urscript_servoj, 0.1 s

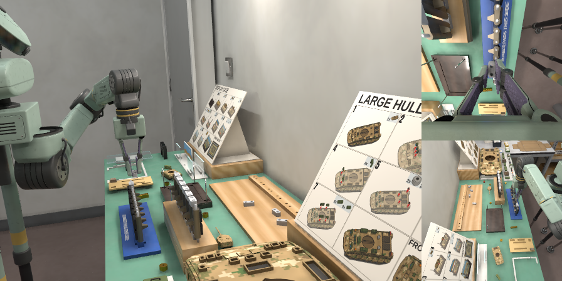R joints -73 106 50 138 49 102 16, 469 -12 958, 1 0 -100, -100 1 -1, 14. Torso joints 566. Base. Camera 412 -1143 1275, 24 95 -22, 96 -26 -6
servoj([-1.2740, 1.8584, 0.8802, 2.4008, 0.8636, 1.7774, 0.2728])
rq_move(226)
set_torso([0.566])
set_base([0.000, 0.000, 0.0000])

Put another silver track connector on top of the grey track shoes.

servoj([-1.2825, 1.8363, 0.9026, 2.4604, 0.8766, 1.7488, 0.2451])
rq_move(255)
set_base([0.000, 0.000, -0.0001])
